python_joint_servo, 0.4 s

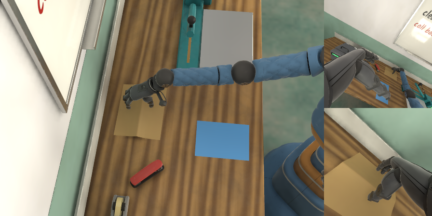R joints 60 39 4 34 12 -58 9, 611 -685 58, 1 -1 -100, 75 -66 1, 76, tips 17 0 124, 28 92 125, 6 93 124, -17 93 121. L joints 98 26 -36 97 91 -82 85, 456 18 568, -25 -83 -49, -97 24 9, 96, tips 17 13 122, 29 -106 124, 6 -107 125, -18 -107 121. Torso joints 377. Camera 1002 -20 1515, -28 -36 -89, -78 63 -2
right.servo_j([1.039, 0.677, 0.067, 0.594, 0.216, -1.019, 0.154])
right.gripper.move(0.076)
right.move_thumb(0.017, 0.000, 0.124)
right.move_index(0.028, 0.092, 0.125)
right.move_middle(0.006, 0.093, 0.124)
right.move_ring(-0.017, 0.093, 0.121)
left.servo_j([1.711, 0.448, -0.624, 1.699, 1.580, -1.429, 1.485])
left.gripper.move(0.096)
left.move_thumb(0.017, 0.013, 0.122)
left.move_index(0.029, -0.106, 0.124)
left.move_middle(0.006, -0.107, 0.125)
left.move_ring(-0.018, -0.107, 0.121)
torso.move(0.377)

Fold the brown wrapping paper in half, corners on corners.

right.servo_j([1.039, 0.674, 0.067, 0.570, 0.216, -0.996, 0.152])
right.move_thumb(0.017, 0.001, 0.123)
right.move_index(0.028, 0.093, 0.125)
